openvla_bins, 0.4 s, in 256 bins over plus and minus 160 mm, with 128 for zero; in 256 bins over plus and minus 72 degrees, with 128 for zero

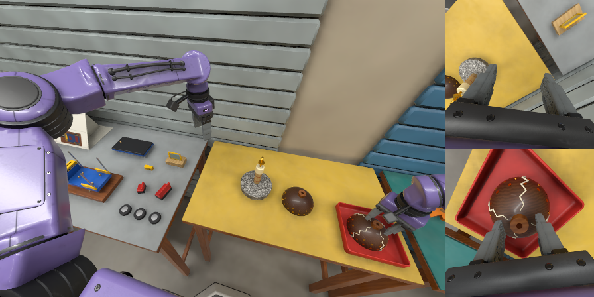R 521 249 572, 0 69 72, -56 -60 58, 49. L -73 -67 611, 0 70 72, -48 -63 61, 70. Base. Head 16 46. Camera 1466, 0 -70 -72

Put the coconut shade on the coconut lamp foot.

90 88 118 128 128 128 157 128 128 128 128 128 128 190 128 128 128 128 128
